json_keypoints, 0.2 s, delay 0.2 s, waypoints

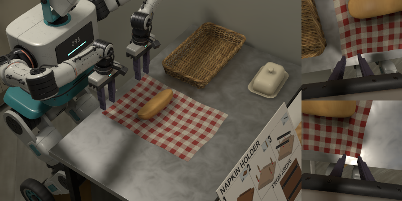R 307 -33 36, 0 0 -100, -4 -100 0, 42. L 316 180 35, 0 0 -100, -4 -100 0, 42. Base. Camera 1244 -1046 1355, -42 59 -69, 82 57 -1
{"right": {"points": [307.1, -32.3, 155.9, 308.0, -2.0, 35.8, 305.3, -63.5, 36.0]}, "left": {"points": [316.1, 180.5, 155.5, 314.3, 149.3, 35.5, 317.1, 211.3, 35.4]}, "base": [0.0, 0.0, 0.000]}

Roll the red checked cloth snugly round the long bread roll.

{"right": {"points": [306.8, -32.7, 130.2, 308.0, -1.9, 10.2, 305.8, -63.4, 10.2]}, "left": {"points": [315.7, 180.6, 130.2, 314.2, 149.2, 10.4, 316.9, 211.1, 10.1]}, "base": [-0.4, 0.0, 0.000]}
